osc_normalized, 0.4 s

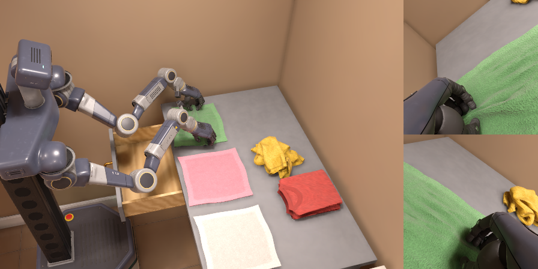R 646 53 837, 0 11 -99, 100 0 0, 26, tips 16 30 123, 21 71 125, 4 72 124, -13 69 121, -28 72 109. L 652 263 836, 0 -5 -100, -100 0 0, 17, tips 16 -36 121, 21 -66 124, 4 -71 124, -12 -71 122, -28 -72 109. Base. Camera 345 -1142 2180, 17 66 -73, 97 -24 0

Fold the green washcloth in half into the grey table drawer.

[0.000, 0.000, 0.000, 0.000, 0.000, 0.000, 1.00, 0.013, 0.097, -0.033, 0.001, -0.067, -0.015, 0.001, -0.049, -0.011, 0.000, -0.029, 0.000, -0.001, -0.025, 0.000, 0.000, 0.000, 0.000, 0.000, 0.000, 0.000, 1.00, 0.002, -0.027, -0.005, -0.005, 0.039, -0.006, 0.000, 0.041, 0.000, 0.000, 0.046, 0.000, 0.002, 0.042, 0.000, 0.000, 0.000, 0.000]
